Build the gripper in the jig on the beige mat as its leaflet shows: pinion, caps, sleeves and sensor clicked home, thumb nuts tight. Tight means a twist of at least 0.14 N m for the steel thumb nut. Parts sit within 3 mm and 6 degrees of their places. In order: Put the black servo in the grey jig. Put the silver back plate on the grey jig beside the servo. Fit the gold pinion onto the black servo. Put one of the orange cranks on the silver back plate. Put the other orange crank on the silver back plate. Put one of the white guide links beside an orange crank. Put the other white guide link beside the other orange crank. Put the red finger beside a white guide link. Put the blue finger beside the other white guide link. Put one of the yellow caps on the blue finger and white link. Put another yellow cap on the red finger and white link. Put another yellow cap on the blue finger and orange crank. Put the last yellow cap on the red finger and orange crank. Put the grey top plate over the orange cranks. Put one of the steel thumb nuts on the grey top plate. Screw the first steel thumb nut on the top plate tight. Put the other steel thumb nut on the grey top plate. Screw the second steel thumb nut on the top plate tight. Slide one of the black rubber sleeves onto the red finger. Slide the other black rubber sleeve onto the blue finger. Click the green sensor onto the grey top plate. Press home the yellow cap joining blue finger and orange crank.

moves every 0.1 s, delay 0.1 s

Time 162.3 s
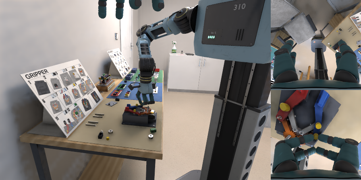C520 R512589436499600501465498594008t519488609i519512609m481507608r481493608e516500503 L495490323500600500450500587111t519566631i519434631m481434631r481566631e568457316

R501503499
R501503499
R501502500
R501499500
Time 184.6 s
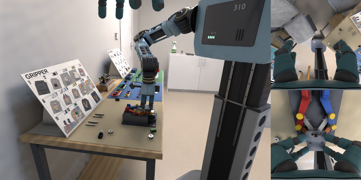C520 R515586423500600500516500599034t519475609i519525610m481525610r481475610e512508496 L495490323500600500450500587111t519566631i519434631m481434631r481566631e568457316

R501509500
R501509500
R501507500
R501505499
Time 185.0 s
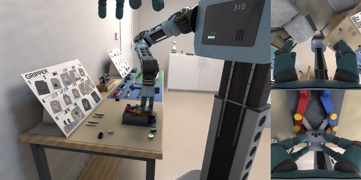C520 R515589423500600501516499599034t519475609i519525610m481525610r481475610e512509495 L495490323500600500450500587111t519566631i519434631m481434631r481566631e568457316

hold
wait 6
R501499500t500503499i500494498m500494497r500506498
R501498500t500501500i500501500m500501500r500501500
R501497500t500499501i500501501m500501501r500499501
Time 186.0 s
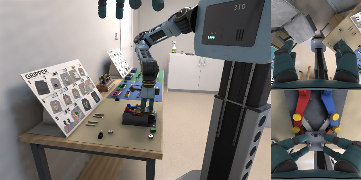C520 R515590423500600500516499599034t519475610i519525610m481525610r481475610e512509495 L495490323500600500450500587111t519566631i519434631m481434631r481566631e568457316

R501497500t500497502i500503502m500503502r500497502
Rt500495504i500504504m500504504r500495504
Ri500503503m500503503r500496503
R502499500t500498502
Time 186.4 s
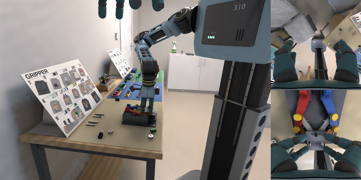C520 R515590423500600500516500599041t519472613i519528613m481528613r481472613e512509495 L495490323500600500450500587111t519566631i519434631m481434631r481566631e568457316

hold
hold
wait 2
R501494500
R500489499500499500500t500504496i500496496m500496496r500503496
